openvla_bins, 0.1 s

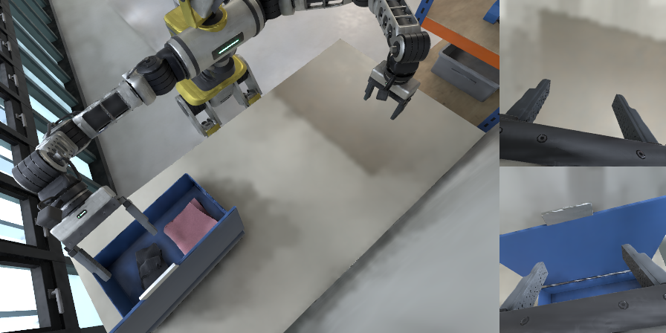R -231 161 538, 65 73 21, -69 68 -24, 102. L 380 -178 816, 10 42 90, -64 -67 38, 85. Base. Camera 883, -11 -42 -90

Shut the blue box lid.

132 124 119 122 134 124 237 128 128 128 128 128 128 198 128 128 128
